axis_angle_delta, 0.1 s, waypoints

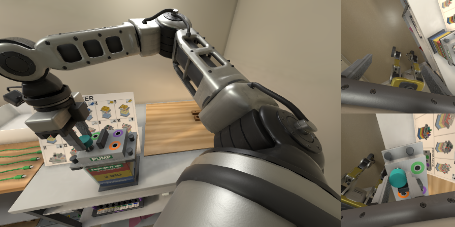R 409 -93 252, 0 0 -100, 71 -70 0, 35. L 362 179 417, 0 0 -100, 0 -100 0, 110. Base. Head -54 38. Camera 91 -70 506, 46 -64 -61, -81 -59 0

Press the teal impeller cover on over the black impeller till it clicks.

right position: -0.1 -0.1 -0.1; rotation: 0.10 0.07 0.99 0.4; gripper: 2.5
left position: 0.0 -0.1 0.0
base: 0.0 0.0 -0.1
head: 0.9 0.0
